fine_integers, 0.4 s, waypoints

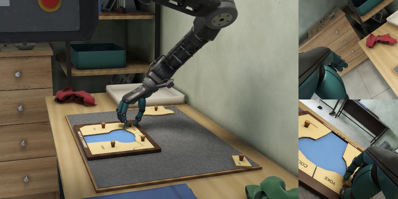R 353 -352 39, -1 11 -99, -3 99 11, 15, tips 17 35 124, 22 66 124, 3 64 123, -13 74 122. L 460 -4 332, 0 0 -100, -100 0 0, 96, tips 15 12 123, 21 -106 124, 4 -106 125, -13 -107 122. Base. Camera -971 -9 478, 93 -29 -25, -29 -96 1
35348,-35219,3900,554,-31278,-1793,1471,1711,3522,12365,2187,6622,12362,262,6363,12294,-1264,7440,12190,45967,-410,33215,-22215,22212,8,9600,1504,1197,12309,2111,-10565,12424,396,-10618,12530,-1256,-10690,12154,0,0,0

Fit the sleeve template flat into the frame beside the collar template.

36871,-36463,7017,-414,-31295,-1791,2862,1494,2485,12470,2077,6899,12530,312,6874,12433,-1264,7008,12190,45963,-428,33228,-22215,22213,4,9600,1504,1197,12309,2111,-10565,12424,396,-10618,12530,-1256,-10690,12154,-8,-1,0
